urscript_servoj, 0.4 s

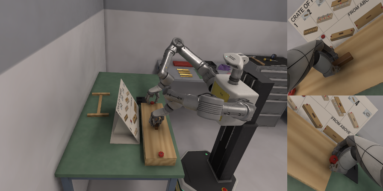R joints 115 66 -116 121 -116 52 -91, 554 -188 84, 0 0 -100, 100 2 0, 32, tips 15 26 134, 25 75 135, 7 74 135, -11 43 71. L joints 105 53 -98 116 -115 65 -88, 567 87 83, 1 0 -100, -100 3 -1, 15, tips 16 -33 133, 27 -65 135, 9 -65 135, -11 -47 60. Torso joints 607. Base. Camera 799 1021 866, -12 -85 -51, -99 10 7
servoj([2.0111, 1.1506, -2.0254, 2.1181, -2.0161, 0.8993, -1.5843]) # right
rq_move(176) # right
set_thumb([0.015, 0.026, 0.134]) # right
set_index([0.025, 0.075, 0.135]) # right
set_middle([0.007, 0.074, 0.135]) # right
set_ring([-0.011, 0.043, 0.071]) # right
servoj([1.8382, 0.9336, -1.7132, 2.0199, -2.0157, 1.1272, -1.5366]) # left
rq_move(217) # left
set_thumb([0.016, -0.033, 0.133]) # left
set_index([0.027, -0.065, 0.135]) # left
set_middle([0.009, -0.065, 0.135]) # left
set_ring([-0.011, -0.047, 0.060]) # left
set_torso([0.607])
set_base([0.000, 0.000, 0.0000])

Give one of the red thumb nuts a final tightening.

servoj([2.0114, 1.1510, -2.0255, 2.1174, -2.0150, 0.8988, -1.5856]) # right
rq_move(202) # right
set_thumb([0.015, 0.033, 0.132]) # right
set_index([0.025, 0.065, 0.135]) # right
set_middle([0.007, 0.067, 0.134]) # right
set_ring([-0.010, 0.043, 0.072]) # right
servoj([1.8323, 0.9304, -1.7158, 2.0207, -2.0195, 1.1212, -1.5391]) # left
rq_move(254) # left
set_thumb([0.018, -0.069, 0.117]) # left
set_index([0.022, -0.044, 0.126]) # left
set_middle([0.006, -0.048, 0.127]) # left
set_base([0.000, 0.000, 0.0001])
